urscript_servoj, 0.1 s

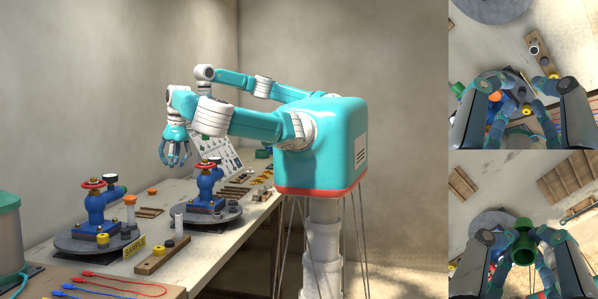R joints 102 29 -66 68 -79 102 47, 506 -48 329, -1 4 -100, -97 -25 0, 21, tips 0 -16 123, 17 0 123, 0 19 123, -17 0 123. L joints 71 94 -53 121 -78 90 -116, 388 381 275, 13 0 -99, -94 -31 -13, 31, tips 0 22 123, 22 0 123, 0 -23 123, -23 0 123. Torso joints 451. Base. Camera -443 1673 605, 44 -88 -19, -90 -45 -2
servoj([1.7881, 0.5095, -1.1474, 1.1793, -1.3802, 1.7785, 0.8259]) # right
rq_move(213) # right
set_thumb([0.000, -0.016, 0.123]) # right
set_index([0.017, 0.000, 0.123]) # right
set_middle([0.000, 0.019, 0.123]) # right
set_ring([-0.017, 0.000, 0.123]) # right
servoj([1.2396, 1.6415, -0.9210, 2.1166, -1.3627, 1.5653, -2.0178]) # left
rq_move(191) # left
set_thumb([0.000, 0.022, 0.123]) # left
set_index([0.022, 0.000, 0.123]) # left
set_middle([0.000, -0.023, 0.123]) # left
set_ring([-0.023, 0.000, 0.123]) # left
set_torso([0.451])
set_base([0.000, 0.000, 0.0000])

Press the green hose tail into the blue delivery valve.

servoj([1.6242, 0.6357, -1.0560, 1.3884, -1.3576, 1.6138, 0.7199]) # right
rq_move(243) # right
set_thumb([0.000, 0.013, 0.101]) # right
set_index([-0.023, 0.001, 0.088]) # right
set_middle([0.000, -0.022, 0.087]) # right
set_ring([0.022, 0.001, 0.088]) # right
servoj([1.2370, 1.6360, -0.9232, 2.1094, -1.3642, 1.5628, -2.0250]) # left
set_base([-0.001, 0.000, -0.0064])
